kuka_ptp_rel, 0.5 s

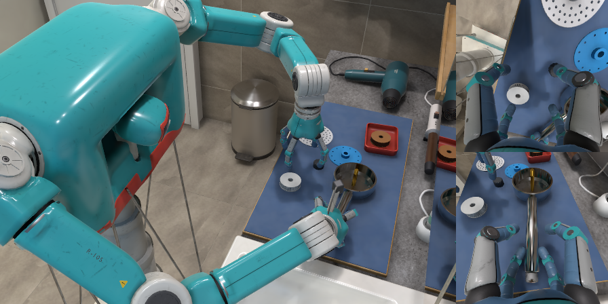R joints 52 12 -48 69 76 -53 95, 508 93 49, 9 77 -64, 64 -53 -55, 46, tips 0 -36 123, 35 0 123, 0 24 125, -24 0 125. L joints 46 56 -47 117 -108 98 130, 394 262 73, 0 0 -100, 37 93 0, 89, tips 0 52 123, 52 0 123, 0 -51 123, -52 0 123. Torso joints 490. Base. Camera 544 -600 832, -28 70 -66, 93 36 -2

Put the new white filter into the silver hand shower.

R: GRIP(31.1)
L: PTP_REL {A1 0.67, A2 -2.31, A3 -2.34, A4 3.56, A5 -1.46, A6 0.85, A7 -1.32}
L: GRIP(89.9)
